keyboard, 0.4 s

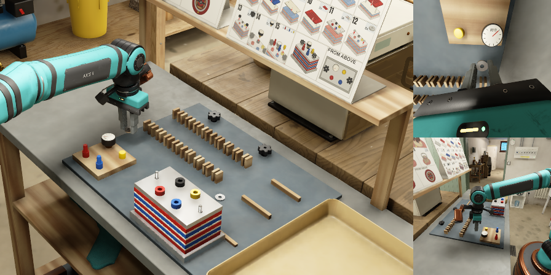R -163 1067 1600, 2 100 5, -84 -1 54, 25. Base. Camera 1146, 3 56 83, 100 -5 0

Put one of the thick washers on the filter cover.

> d29 r46 s84 i1 e7 l1 x8
